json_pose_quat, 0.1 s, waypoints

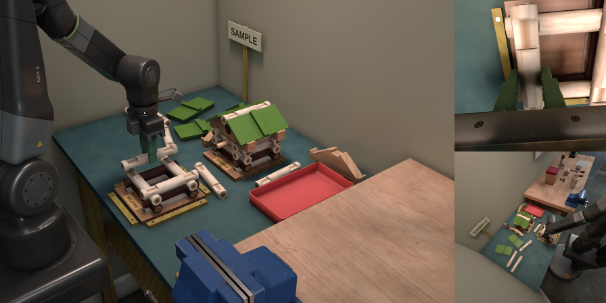R 386 55 96, 0 0 -100, -6 -100 0, 25. Base. Camera -93 -884 743, 52 67 -52, 79 -62 -1
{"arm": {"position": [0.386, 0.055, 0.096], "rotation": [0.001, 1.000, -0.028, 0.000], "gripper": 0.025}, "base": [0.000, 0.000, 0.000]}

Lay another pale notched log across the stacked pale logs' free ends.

{"arm": {"position": [0.386, 0.055, 0.093], "rotation": [0.000, 1.000, -0.030, 0.000], "gripper": 0.000}}
